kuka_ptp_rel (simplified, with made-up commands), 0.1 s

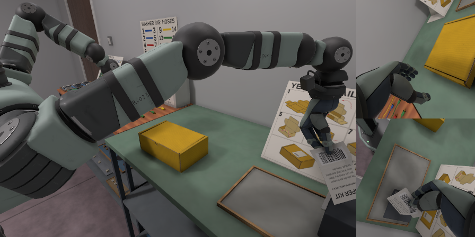R joints 121 17 -14 41 21 -78 -104, 549 -484 1054, -33 -63 -71, 33 62 -71, 0, tips 13 36 105, 18 45 105, 4 44 105, -11 39 102. L joints 152 29 25 124 24 3 -27, 487 168 1016, 0 0 -100, -95 31 0, 54, tips 12 -6 105, 17 -72 105, 3 -72 105, -11 -73 102. Torso joints 728. Base. Camera 71 -545 1317, 60 69 -41, 73 -68 -6

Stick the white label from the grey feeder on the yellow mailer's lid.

R: PTP_REL {A1 0.26, A2 -1.24, A3 1.59, A4 0.70, A5 3.87, A6 -0.20, A7 2.19}
R: GRIP(0.1)
L: GRIP(53.4)
